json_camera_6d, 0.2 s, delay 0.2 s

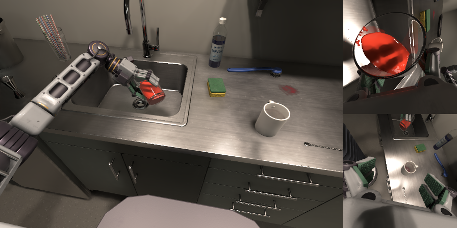R 381 -30 353, -51 20 84, 58 -64 50, 112. L -90 -103 750, 79 51 35, 61 -55 -57, 83. Camera 690, 0 -68 -74
{"right": {"position": [0.381, -0.030, 0.353], "rotation": [-0.635, -0.744, -0.209, 0.584, -0.638, 0.502], "gripper": 0.112}, "left": {"position": [-0.090, -0.103, 0.750], "rotation": [0.102, -0.664, 0.741, 0.607, -0.549, -0.575], "gripper": 0.083}}

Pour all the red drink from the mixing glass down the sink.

{"right": {"position": [0.381, -0.029, 0.352], "rotation": [-0.634, -0.744, -0.209, 0.583, -0.638, 0.502], "gripper": 0.112}, "left": {"position": [-0.091, -0.109, 0.755], "rotation": [0.063, -0.515, 0.855, 0.538, -0.704, -0.464], "gripper": 0.070}}
